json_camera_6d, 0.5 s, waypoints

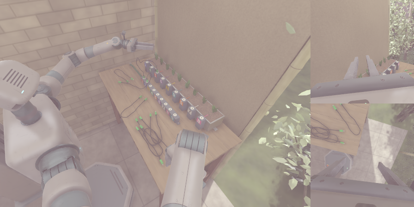R 95 285 590, 1 69 73, 59 58 -56, 128. L -24 -403 1102, 99 13 -7, -14 71 -69, 30. Base. Camera 885, -1 -69 -73
{"right": {"position": [0.095, 0.285, 0.590], "rotation": [0.809, -0.432, 0.399, 0.588, 0.584, -0.559], "gripper": 0.128}, "left": {"position": [-0.024, -0.403, 1.102], "rotation": [0.039, -0.691, -0.722, -0.142, 0.711, -0.689], "gripper": 0.030}, "base": [0.000, 0.000, 0.000]}

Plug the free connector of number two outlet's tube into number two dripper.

{"right": {"position": [0.094, 0.284, 0.590], "rotation": [0.809, -0.433, 0.398, 0.588, 0.584, -0.560], "gripper": 0.128}, "left": {"position": [-0.191, -0.433, 1.076], "rotation": [0.201, -0.643, -0.739, -0.142, 0.727, -0.672], "gripper": 0.030}, "base": [0.000, 0.000, 0.000]}
